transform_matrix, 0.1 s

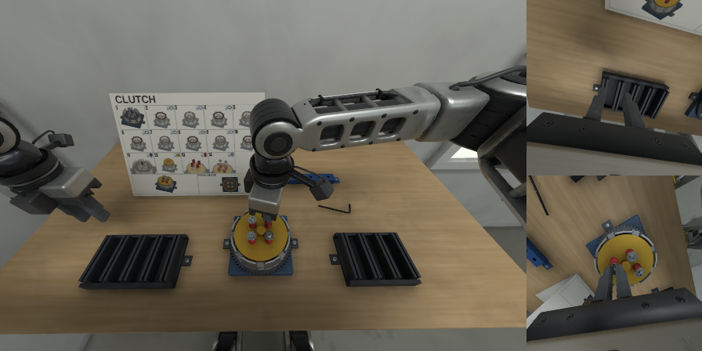R 320 -12 975, 0 1 -100, -97 26 0, 8. L 310 360 982, 0 0 -100, 0 -100 0, 30. Base. Head 0 47. Camera 120 0 1310, 68 0 -73, 0 -100 0
right matrix: -0.259 -0.966 0.000 0.320 -0.966 0.259 0.006 -0.012 -0.006 0.002 -1.000 0.975; gripper: 0.008
left matrix: 1.000 -0.001 -0.003 0.310 -0.001 -1.000 0.002 0.360 -0.003 -0.002 -1.000 0.982; gripper: 0.030
base: 0.000 0.000 0.000
head: 0.002 0.821

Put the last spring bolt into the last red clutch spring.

right matrix: -0.260 -0.966 -0.001 0.321 -0.966 0.260 0.006 -0.012 -0.005 0.002 -1.000 0.972; gripper: 0.000
left matrix: 1.000 -0.001 -0.004 0.310 -0.001 -1.000 0.002 0.360 -0.004 -0.002 -1.000 0.982
